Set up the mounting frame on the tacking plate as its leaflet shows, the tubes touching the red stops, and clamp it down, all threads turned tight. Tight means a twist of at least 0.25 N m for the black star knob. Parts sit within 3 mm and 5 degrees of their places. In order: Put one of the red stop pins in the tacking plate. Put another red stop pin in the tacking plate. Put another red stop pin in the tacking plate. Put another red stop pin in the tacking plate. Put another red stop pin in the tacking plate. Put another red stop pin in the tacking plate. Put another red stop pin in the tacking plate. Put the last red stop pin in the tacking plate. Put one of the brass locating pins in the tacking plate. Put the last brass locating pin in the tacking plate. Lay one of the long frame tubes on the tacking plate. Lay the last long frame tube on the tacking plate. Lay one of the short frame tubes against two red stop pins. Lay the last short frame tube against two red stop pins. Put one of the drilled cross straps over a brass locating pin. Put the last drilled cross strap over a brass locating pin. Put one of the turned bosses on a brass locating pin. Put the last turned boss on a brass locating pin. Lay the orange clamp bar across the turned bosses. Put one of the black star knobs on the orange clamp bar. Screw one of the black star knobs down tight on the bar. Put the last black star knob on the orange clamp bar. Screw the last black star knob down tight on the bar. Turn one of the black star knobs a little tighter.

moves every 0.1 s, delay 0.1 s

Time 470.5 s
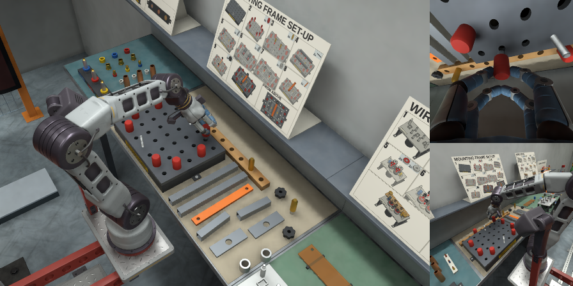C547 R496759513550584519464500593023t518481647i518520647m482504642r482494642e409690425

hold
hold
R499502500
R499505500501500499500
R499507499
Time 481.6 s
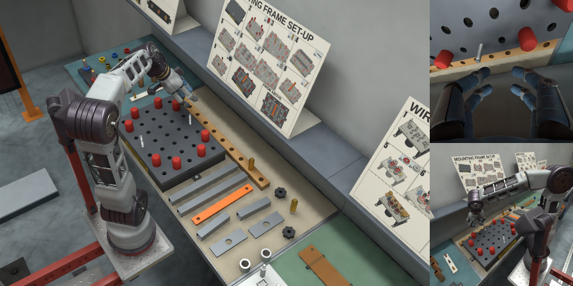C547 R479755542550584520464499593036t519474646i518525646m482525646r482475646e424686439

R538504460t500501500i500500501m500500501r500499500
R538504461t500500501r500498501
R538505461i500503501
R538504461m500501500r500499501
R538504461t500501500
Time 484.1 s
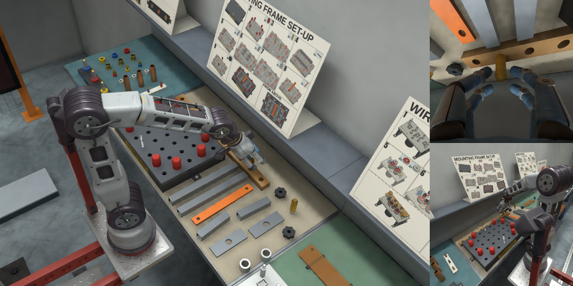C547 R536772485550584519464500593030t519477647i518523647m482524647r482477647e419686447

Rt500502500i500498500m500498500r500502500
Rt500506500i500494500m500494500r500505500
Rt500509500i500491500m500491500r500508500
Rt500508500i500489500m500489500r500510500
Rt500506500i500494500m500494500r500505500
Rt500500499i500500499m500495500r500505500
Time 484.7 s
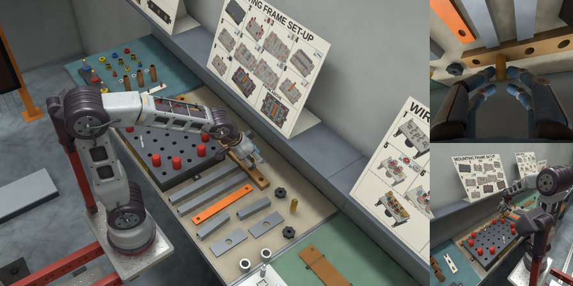C547 R536772485550584519464500593016t519484647i518516647m482516647r482484647e419686448

Rt500508497i500489496m500493497r500507497
Rt500517493i500476489m500480490r500520491
Rt500525488i500465481m500471482r500528483
Rt500525487i500465480r500524485
Rt500523488i500467482m500478487r500522487
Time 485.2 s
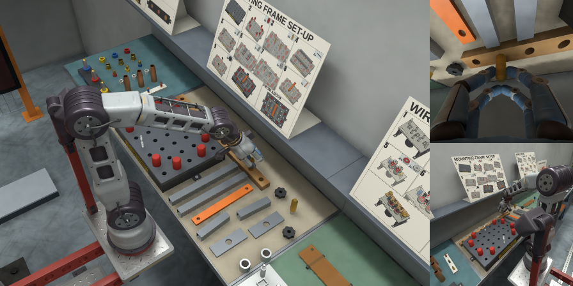C547 R536772485550584519464500593013t519485647i518515647m482505643r482494643e419686448

Ri500468483m500479488r500520488
Rt500522489
hold
hold
R500489500
R500476500
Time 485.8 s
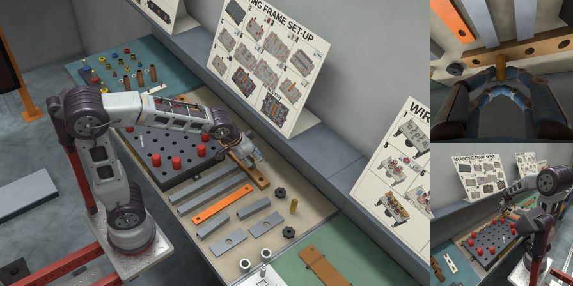C547 R536772485550584519464500593013t519486647i518515647m482505643r482495643e419686448

R500462500
R498453501
R489451506
R479458512
R466474519
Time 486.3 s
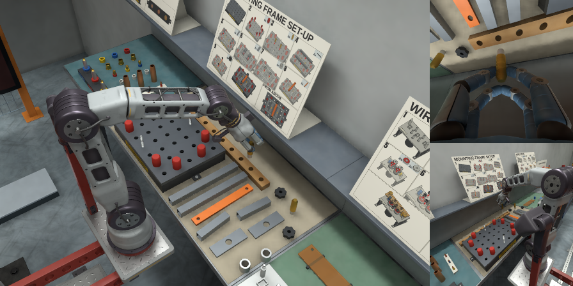C547 R533750487550584519464500593013t519486647i518515647m482505643r482495643e413687445

R457489524
R452498526
R452501527
R452501527
R452502527
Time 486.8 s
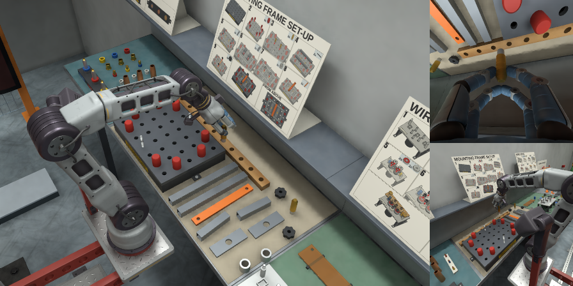C547 R509746499550584519464500593013t519486647i518515647m482505643r482495643e402690433

R451502527
R452502528
R452502528
R452503528
R451502527
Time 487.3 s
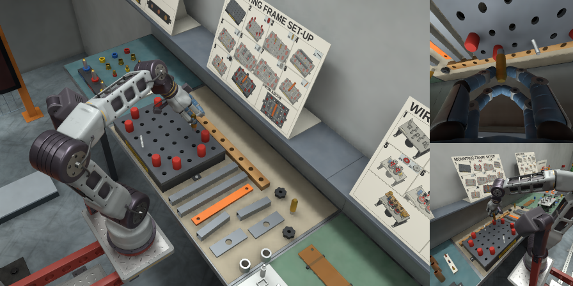C547 R483747513551584519464500593013t519486647i518515647m482505643r482495643e409693416

R451502528
R453503528
R456505525
R465511519
R476517514
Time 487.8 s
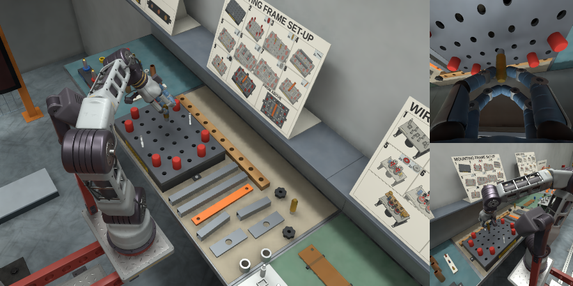C547 R459749526550584520464500593013t519486647i518515647m482505643r482495643e426691418

R487522508
R493523504
R497516501
hold
R500500500
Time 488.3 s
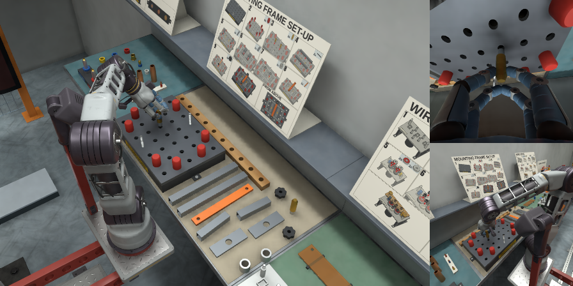C547 R453758529550584519464500593013t519486647i518515647m482505643r482495643e429689424

hold
hold
R500502500501500500500
R500505500
R500507500
R500508500
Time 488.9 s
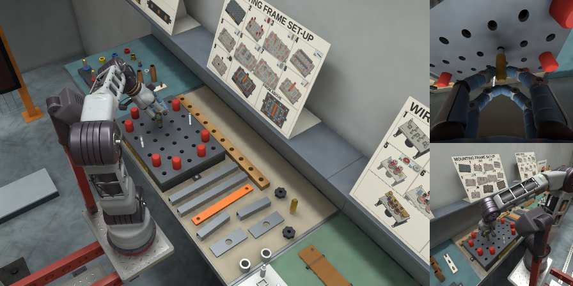C547 R453760529550584520464499593013t519486647i518515647m482505643r482495643e429689424

R500510500
R500511500
R500510500
R500506500
hold
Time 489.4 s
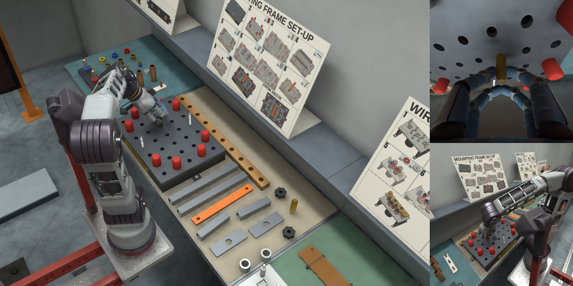C547 R453765529550584520464499593013t519486647i518515647m482505643r482495643e429689425

hold
R500500500
hold
Rt500517493i500475488m500484492r500515492
Rt500506498i500491497m500494498r500506498
Rt500499500i500500501m500500499r500499500
Ri500501500m500500499
Rt500500499m500500499
R500501500t500500499i500500499m500501500r500500499
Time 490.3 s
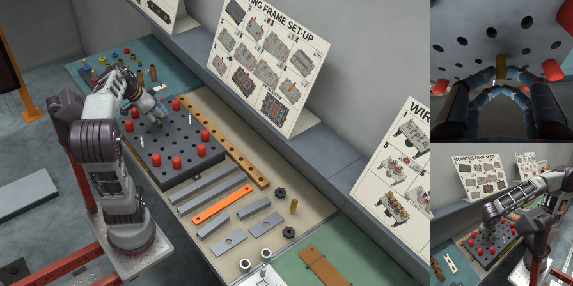C547 R453765529550584520464499593017t519484647i518516648m482506643r482493644e429689425

Rt500498500i500502499m500502500r500498500
Rt500493500i500506499m500509501r500491501
Rt500492500i500507499m500512502r500488502
Rt500496500i500504500m500512503r500489503
Rm500508502r500493502
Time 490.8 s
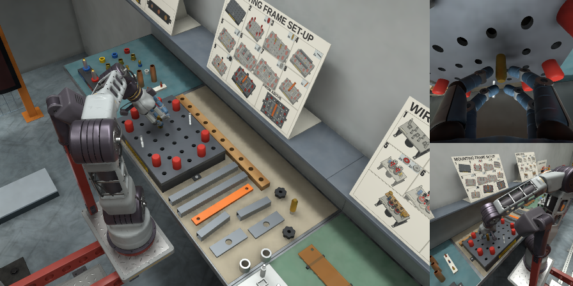C547 R453765529550584520464499593028t519477647i518521646m482514644r482486644e429689425

Rt500501500r500496501
R500498500
R500489499
R501477498m500501500r500499500
R508467494
